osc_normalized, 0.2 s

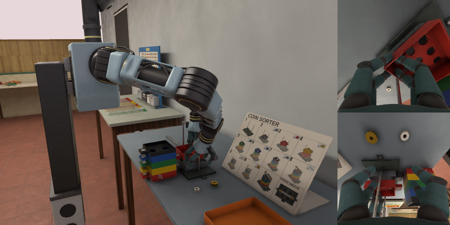R 419 -161 111, 0 45 -89, -100 0 0, 75, tips 19 -46 131, 19 45 131, -19 46 131, -19 -45 131. L 518 45 89, -4 -1 -100, -70 -71 3, 1, tips 18 8 129, 19 -9 129, -19 -9 129, -19 9 130. Base. Camera -63 -978 567, 38 89 -25, 92 -40 -2

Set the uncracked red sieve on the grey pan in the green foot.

[0.000, 0.000, 0.000, 0.000, 0.000, 0.000, -0.35, 0.000, 0.000, 0.000, 0.000, 0.000, 0.000, 0.000, 0.000, 0.000, 0.000, 0.000, 0.000, 0.000, 0.001, -0.003, 0.000, 0.000, 0.000, 1.00, 0.000, 0.000, 0.000, 0.000, 0.000, 0.000, 0.000, 0.000, 0.000, 0.000, 0.000, 0.000, 0.000, 0.000, 0.000]
